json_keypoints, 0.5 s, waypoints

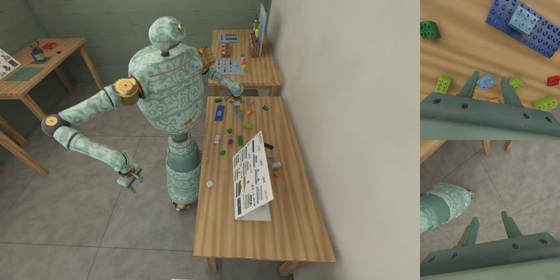R 282 -431 223, 1 -1 -100, 47 -88 1, 50. L 101 475 71, 0 0 -100, -78 62 0, 49. Base. Camera 900 -456 1087, -52 42 -74, 66 75 -3
{"right": {"points": [280.7, -430.4, 343.3, 265.1, -400.4, 222.9, 298.1, -462.1, 223.6]}, "left": {"points": [100.0, 474.3, 191.2, 73.7, 496.0, 71.2, 127.4, 453.4, 71.3]}, "base": [0.0, 0.0, 0.000]}

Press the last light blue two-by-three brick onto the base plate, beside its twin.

{"right": {"points": [280.6, -430.7, 343.1, 264.9, -400.7, 222.7, 298.0, -462.4, 223.5]}, "left": {"points": [123.7, 511.4, 180.0, 117.1, 545.4, 60.1, 133.4, 478.7, 59.9]}, "base": [0.1, -0.1, 0.000]}
